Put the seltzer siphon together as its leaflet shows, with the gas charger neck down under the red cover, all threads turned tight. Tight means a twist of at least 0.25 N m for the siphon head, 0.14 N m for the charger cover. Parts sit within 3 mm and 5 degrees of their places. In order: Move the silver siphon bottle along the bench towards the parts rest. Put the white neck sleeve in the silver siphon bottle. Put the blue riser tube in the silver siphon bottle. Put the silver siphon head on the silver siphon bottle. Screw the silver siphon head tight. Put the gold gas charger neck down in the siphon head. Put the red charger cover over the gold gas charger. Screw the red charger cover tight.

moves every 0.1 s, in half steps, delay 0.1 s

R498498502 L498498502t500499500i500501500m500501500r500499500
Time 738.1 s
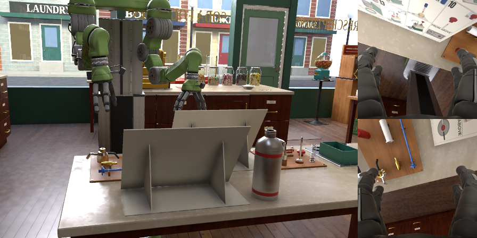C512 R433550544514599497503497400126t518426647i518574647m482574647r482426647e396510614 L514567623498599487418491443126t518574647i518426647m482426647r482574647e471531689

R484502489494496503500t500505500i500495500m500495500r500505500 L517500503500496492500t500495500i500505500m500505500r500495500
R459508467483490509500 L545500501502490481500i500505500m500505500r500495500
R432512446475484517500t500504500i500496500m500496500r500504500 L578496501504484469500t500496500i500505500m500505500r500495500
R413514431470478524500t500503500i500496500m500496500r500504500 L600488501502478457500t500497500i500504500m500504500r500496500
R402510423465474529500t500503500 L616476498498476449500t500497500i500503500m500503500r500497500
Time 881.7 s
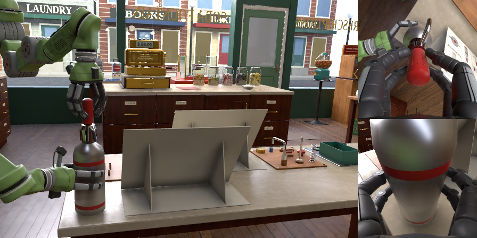C512 R433594481544525586589500454086t518448647i518550647m482549647r482448647e345555470 L434545483500600500543500590024t519520646i518480647m482480646r482520646e377501533

L498498502500388498500e498494500
Re504496497 L498498502500390498500e502508500
L496498501498388500500e506508499
L496498503498390500500e502502500
L496500503500396500500e504500499
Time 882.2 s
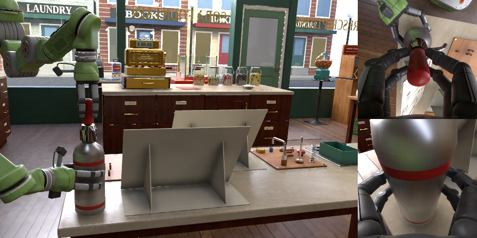C512 R433594481544525586589500454087t518448647i518550647m482549647r482448647e345554470 L434544483500600500452500588024t519520646i518480647m482480646r482520646e377501533

L498498502500408500500e502500498
L498498502500444500500
L496500503500480500500
L496498503
hold
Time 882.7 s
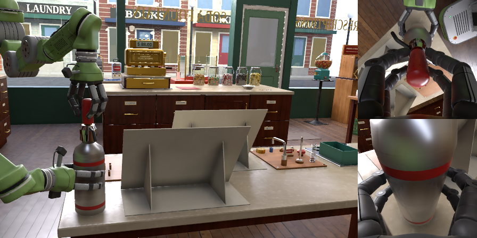C512 R433594481544525586589500454086t518448647i518550647m482549647r482448647e345554470 L434545483500600500409500541024t519520646i518480647m482480646r482520646e377500533

Lt500498500i500503500m500502500r500498500
Lt500495500i500506500m500504500r500496500
Lm500504500r500496500
Lt500495500i500506500m500504500r500496500
Lt500496500m500504500r500496500
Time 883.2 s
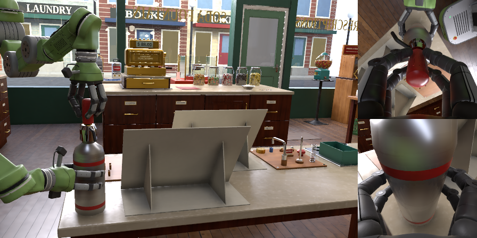C512 R433594481544525586589500454086t518448647i518550647m482549647r482448647e345554470 L434545483500600500409500542014t519515646i518485647m482483646r482517646e377500533

Lm500504500r500496500
Lt500498499i500505498m500504499r500496499
Lt500494497i500511495m500510496r500490496
L496498503500506500500t500493497i500512495m500512495r500488495
L496500503500536500500i500510495
L496500503500568500500i500509496m500510496r500490496
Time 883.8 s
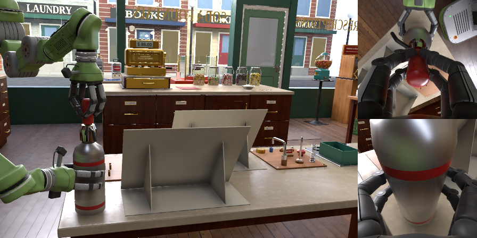C512 R433594481545525586589500454087t518448647i518550647m482549647r482448647e345554470 L434545483500600500414500551002t519509645i518491645m482488646r482513646e377501533

L496500503500594500500t500497498m500509496r500491496
L496500503500606500500t500496498i500509496m500510496r500490496
L496500503500612500500t499495498i500510495m500511495r500488495e506510497
L498500502500612500500t499493497i500514494m500514494r500485494e504502499
L498498502500614500500t499492496i500514493m500515493r500484493e504498499
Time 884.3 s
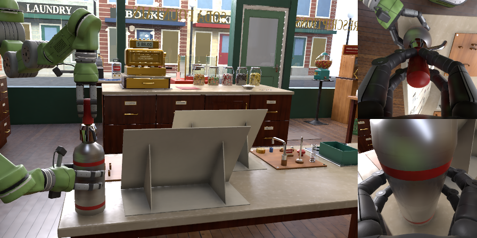C512 R433594481545525586589500454086t518448647i518550647m482549647r482448647e345554470 L433545483500600500483500599001t519509645i518492645m482488645r482513646e378504532

L498498502500614500500m500514494e504498499
L498498502500614500500m500513494r500485493e502498500
L498498502500612500500e502498500
L496498503500612500500e504500499
L496498503500614500500e504500499
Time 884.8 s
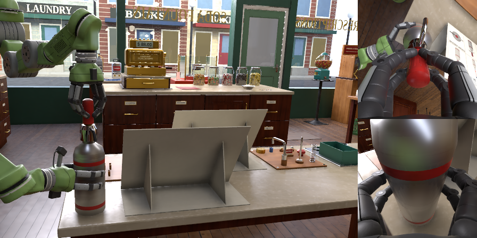C512 R433594481545525586589501454087t518448647i518550647m482549647r482448647e345554470 L434545483500600500577500563000t519509644i518492645m482489645r482512645e378504532

L498498500500614500500e502498500
L498498500500614500500e502498500
L496498501498614500500i500514493m500514493r500485493e502500500
L496498503498612500500e502502500
L498498502500612498500r500484493e502500500
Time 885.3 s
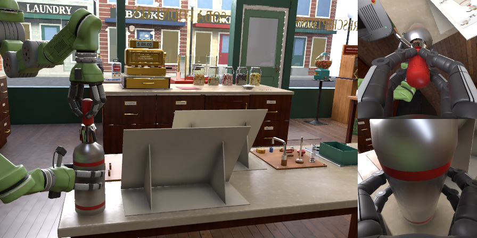C512 R433594481545525586589501454086t518448647i518550647m482549647r482448647e345554470 L433545483500600500593500463000t519508644i518492645m482489645r482512645e378504532

L498498500500614498500e502500498
L496498501500614500500i500515493
L496498501500612500500
L498498502500606500500
L496498503500594500500
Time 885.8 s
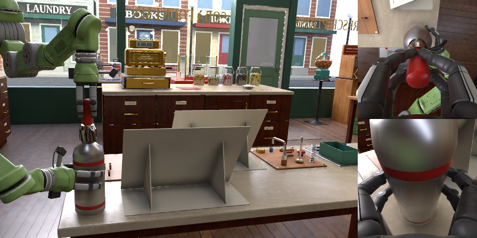C512 R433594481545525586589500454086t518448647i518550647m482549647r482448647e345554470 L434545483500600500514500401000t519508644i518492645m482489645r482512645e378506532

L496498503500556500500
L496498501500520500500
hold
Lt500493497i500513494m500513494r500486494
hold
Lt500497498i500508496m500508496r500491496
Lt499505501i500496500m500498500r500500499
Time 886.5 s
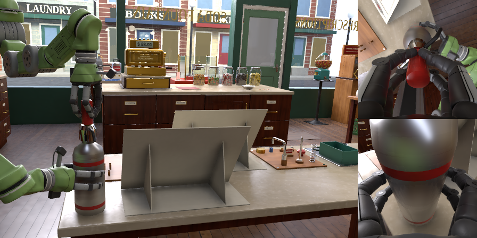C512 R433594481545525586589500454086t518448647i518550647m482549647r482448647e345554470 L434546483500600500480500402000t519508644i518492645m482489645r482512645e379508531

Lt499511502i500489501m500492501r500507501
Lt499511503i500488502m500492502r500508502
Lt500508502i500489502m500493502r500508502
L497498505500494500500t500503501i500494501r500503501
L497498505498466500500i500499500m500499500
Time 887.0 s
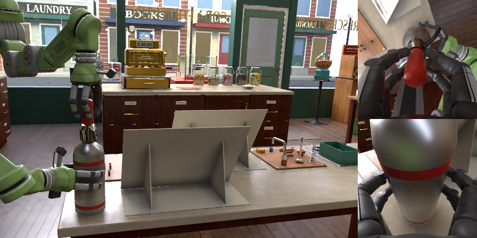C512 R433594481544525586589500454086t518448647i518550647m482549647r482448647e345554470 L433545483500600500480500402025t518520647i518479647m482480647r482520647e379508531

L498496502498436500500t500499500i500501500
L498496502500412500500
L498496502500398500500i500501500
L496500503500394500500
L496498503500394500500
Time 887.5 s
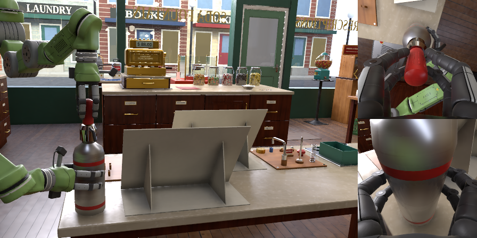C512 R433594481544525586589500454086t518448647i518550647m482549647r482448647e345554470 L434545483500600500550500413024t518520647i518479647m482480647r482520647e378504532

L496498503500394500500e496486501
L496498503500394500500
L496500503500394500500e500496500
L498496502500394500500e502502498
L498498502500394500500e501500496
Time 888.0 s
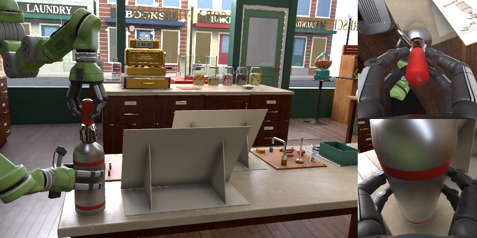C512 R433594481544525586589500454086t518448647i518550647m482549647r482448647e345555470 L433545483500600500600500495024t518520647i518480647m482480647r482520647e377500533

L498498502500394500500e502498498
L496500503500394500500e504502497
Re502500498 L496498503500396500500e504504497
L496498503500394500500e502498498
L496498503500392500500e502494500
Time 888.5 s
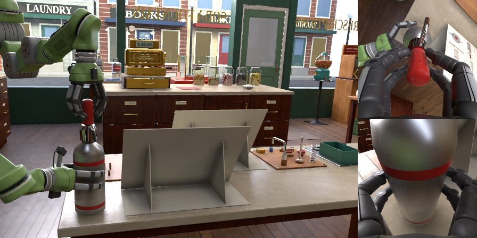C512 R433594481544525586589500454086t518448647i518550647m482549647r482448647e345555470 L434545483500600500559500581024t518520647i518480647m482480647r482520647e377501533

L496498503500394500500e500496500
L498498502500394500500e504498499
L498498502498394500500e504500499
L496498503498394500500e502502500
L496498503500394500500e500500498
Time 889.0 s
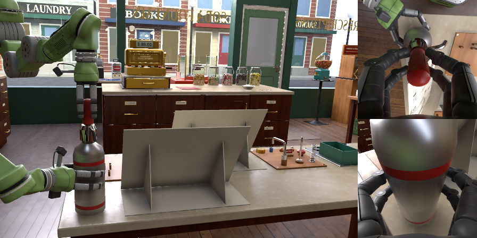C512 R433594481544525586589500454086t518448647i518550647m482549647r482448647e345554470 L434545483500600500464500593024t518520647i518480647m482480647r482520647e377500533

L498498502500394500500e500498498
L498498502500394500500e502500500
L496500503500394500500e500502500
L496498503500400500500e500500500
L496498503500412500500e500500500
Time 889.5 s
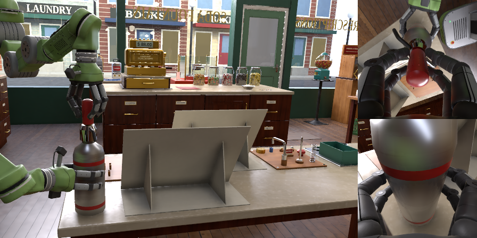C512 R433594481544525586589500454086t518448647i518550647m482549647r482448647e345554470 L434545483500600500402500521024t518520647i518480647m482480647r482520647e377500533

L498498502500446500500
hold
hold
hold
Lt500494500i500505500m500505500r500494500
hold
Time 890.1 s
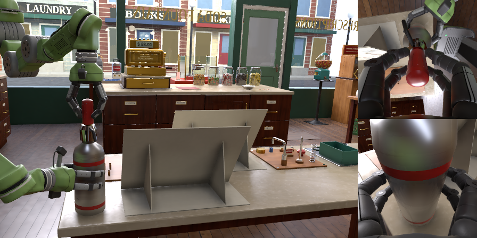C512 R433594481544525586589500454086t518448647i518550647m482549647r482448647e345554470 L434545483500600500401500489024t518519647i518480647m482480647r482520647e377500533

Lt500494500i500505500m500505500r500494500
Lt500496500i500505500m500505500r500495500
Lt500497499i500504499m500504499r500495498
Lt500494497i500508496m500509496r500490495
L496500503500518498500t500497498i500504498m500506497r500493497
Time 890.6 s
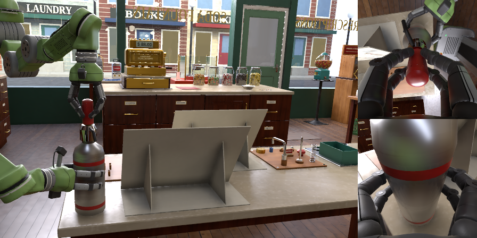C512 R433594481544525586589500454086t518448647i518550647m482549647r482448647e345554470 L434545483500600500401500489008t518512647i518487646m482486647r482514647e377500533

L496500503500550498500
L496500503500580500500t500496498i500505498m500508497r500490496
L498500500500600500500t500494498i500508497m500511496r500488495
L498500500500608500500t500493497i500510496m500513495r500485494
L498500502500610500500t500492496i500511495m500514493r500483492e506508497
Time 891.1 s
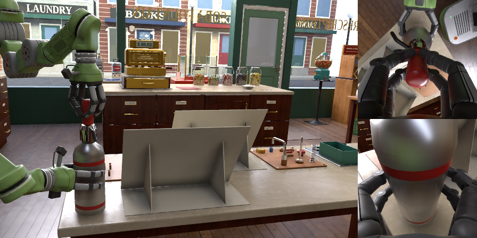C512 R433594481545525586589500454086t518448647i518550647m482549647r482448647e345554470 L434546483500600500419500559002t519509645i518490645m482489645r482512646e378504532

L498498502500610500500m500512494r500485493e504500499
L496498503500610500500t499494497i500509496m500510495r500487494e504498499
L496498503500610500500i500509496e504498497
L496498501500610500500i500510496m500511495e502498498
L498498500500610500500e502498498
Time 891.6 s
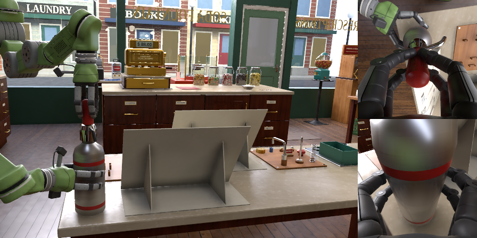C512 R433594481545525586589500454086t518448647i518550647m482549647r482448647e345554470 L434546483500600500499500600001t520508645i518491644m482490645r482511645e378504533

L498498502500610500500e502498498
L496498503500610500500e500498500
L496498503500610498500e500500500
L496498501500610498500
L496498501500610500500e504502497
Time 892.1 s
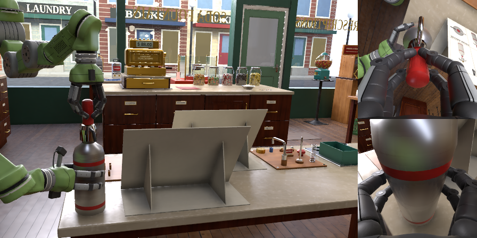C512 R433594481545525586589500454086t518448647i518550647m482549647r482448647e345554470 L434546483500600500585500552001t520508645i518491644m482490645r482511645e378504533

L498498500500610500500e504496499
Re504500497 L498498502500612500500e500494500
L496498503500612500500e502500500
L496498503500610500500e504502499
L498498500500602498500e502500500
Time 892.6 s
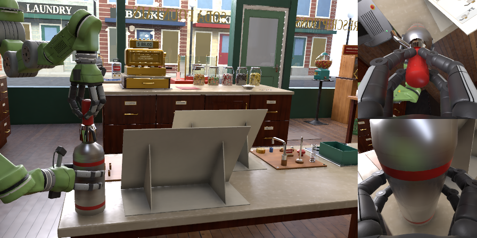C512 R433594481545525586589500454086t518448647i518550647m482549647r482448647e345554470 L434546483500600500589500453001t520508645i518491644m482490645r482511645e378504532

L498498500498590498500
L496498503500574500500
L496498503500558500500
L496498503500538500500t499497499i500506498m500506498r500492497
L496498501500518500500t499496499i500507497m500507497r500490496
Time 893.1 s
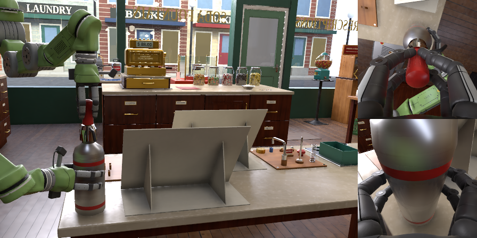C512 R433594481545525586589500454087t518448647i518550647m482549647r482448647e345554470 L434546483500600500537500407001t520507644i518490645m482490644r482511645e378506532

Lt499496498i500509496m500509496r500489495
Lt499495498i500510496r500488495
L498498502t499496498i500509496m500508496r500489495
L498498502498520500500t498497499i500508497m500507497r500490496
L496498503498558500500
L496498503500564500500i500508497r500491496
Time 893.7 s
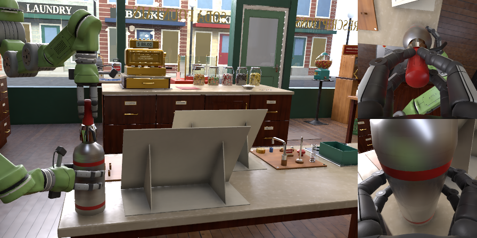C512 R433594481545525586589500454087t518448647i518550647m482549647r482448647e345554470 L434546483500600500528500404001t520506644i518489645m482491644r482510645e378507532

L496498503500536500500t498499499i500507497m500505498r500492497
Lm500504498
Lt498500500i500506498r500493498
Lr500492497
Lt499501500i500505498m500503499r500494498
Lt499506501i500500499m500497500r500500499
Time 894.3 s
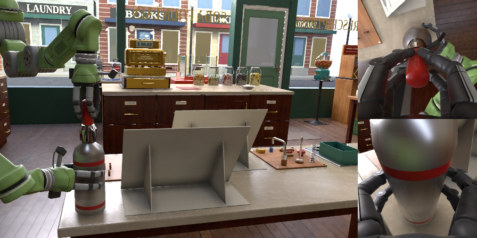C512 R433594481545525586589500454087t518448647i518550647m482549647r482448647e345554470 L433546483500600500499500400002t520506644i518488645m482491644r482511645e378508532

Lt499511502i500494501m500491502r500507501
Lt499513502i500492502m500489502r500509501
Lt499510501i500493501m500489502
L498498502t499504501i500495501
Li500498500m500498500
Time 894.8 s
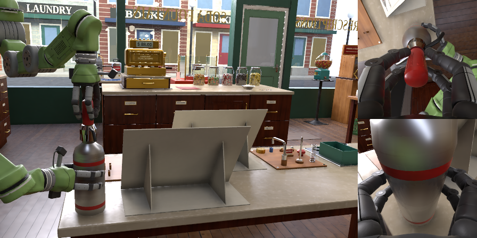C512 R433594481545525586589500454086t518448647i518550647m482549647r482448647e345554470 L434546483500600500499500400025t519521646i518480646m482479646r482520646e379508532

hold
L496498503500482500500i500501500m500501500
L496496503500448500500
L496496503500424500500
L496498503500418500500
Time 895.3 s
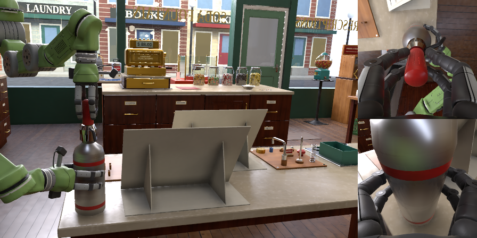C512 R433594481544525586589500454086t518448647i518550647m482549647r482448647e345554470 L434546483500600500524500403024t518520647i518480646m482480646r482520646e378507532

L496498503500436500500
L498498502500470500500
hold
L496498503500500498500
L496498503
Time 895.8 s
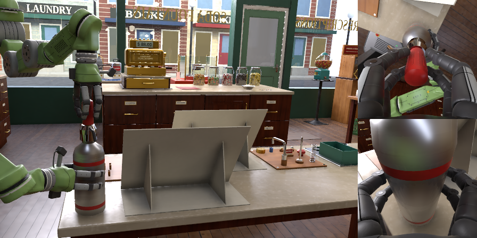C512 R433594481544525586589500454086t518448647i518550647m482549647r482448647e345554470 L434546483500600500557500418024t518520647i518480646m482480646r482520646e378504533

L496498503500500500500
hold
hold
Lt500494499i500504500m500505500r500495500
hold
Lt500494500i500504500m500505500r500495500
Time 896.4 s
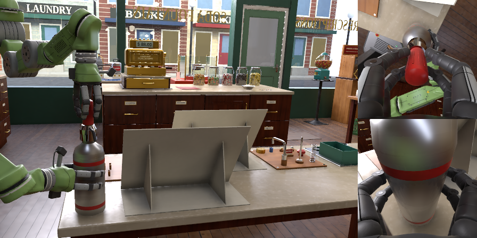C512 R433594481544525586589500454086t518448647i518550647m482549647r482448647e345554470 L433545483500600500557500418022t518519647i518481646m482481647r482519646e378504533

Lt500496500i500505500m500505500r500495500
Lt500499500m500504500r500496500
Lt500496498i500505498m500505498r500495498
Lt500490495i500513494m500512494r500488494
Lt500487494i500517492m500516492r500484492
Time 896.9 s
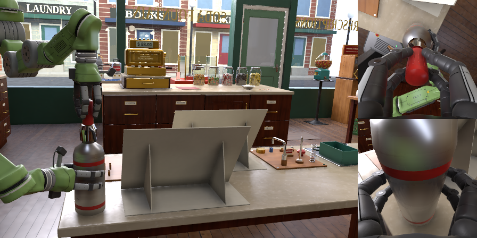C512 R433594481544525586589500454086t518448647i518550647m482549647r482448647e345554470 L433546483500600500557500418011t518513646i518486646m482488646r482511646e378504533

L498498502500516500500i500516492m500515493
L498498502500542500500i500515493
L496500503500546500500
L496498501500526498500t499491496i500517492m500513493r500486493
Lt498490496i500519492m500513494r500485493
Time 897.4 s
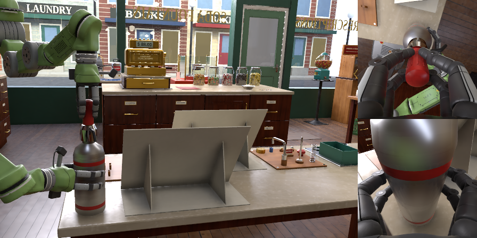C512 R433594481545525586589500454087t518448647i518550647m482549647r482448647e345554470 L433546483500600500536500407004t520508644i518488645m482494643r482508644e378506532

L498498502t498489495i500521490m500515492r500483492
Li500520491m500513493r500485493
L498498502500520500500t498492497i500517493m500511495r500488495
L498498502500552500500t498493497i500516494m500509496r500490495
L498498502500558500500t498494497i500515494m500507496r500491496
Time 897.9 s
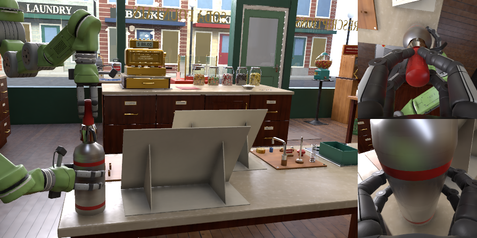C512 R433594481545525586589501453087t518448647i518550647m482549647r482448647e345554470 L434546483500600500530500405003t521507644i518488645m482495643r482507644e378506532

L496498503500532500500t497497499i500513495m500504498r500493497
Lt497499500i500511496m500501499r500493498
L498496502498504500500t497501501i500509498m500499501r500495499
L498498502t497502501i500507498m500497501r500497499
Lt496502501i500506499m500496502r500498500
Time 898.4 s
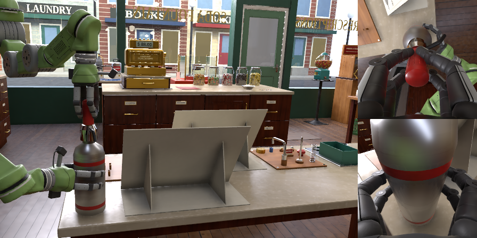C512 R433594481545525586588501453087t518448647i518550647m482549647r482448647e345554470 L434546483500600500505500400002t522505644i518487646m482497643r482509645e378507532

L498498502500514500500t497503501i500505499m500494502r500499500
L498498502500536500500t497504501i500504499r500499500
L498500502500540500500i500504499m500493503r500499500
L496498503500524500500t497504502r500499500
L496498503i500504499r500499500
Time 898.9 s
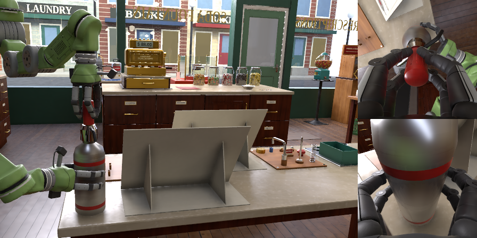C512 R433594481545525586588501453087t518448647i518550647m482549647r482448647e345554470 L434546483500600500487500401005t521505644i518484647m482498643r482511646e378508532

L498498502m500490504r500499500
hold
Li500504499r500499499
Lt499506502i500503499m500489503r500500499
Lt499510502i500500499m500486504r500503500
Lt499513502i500497499m500483504r500506500
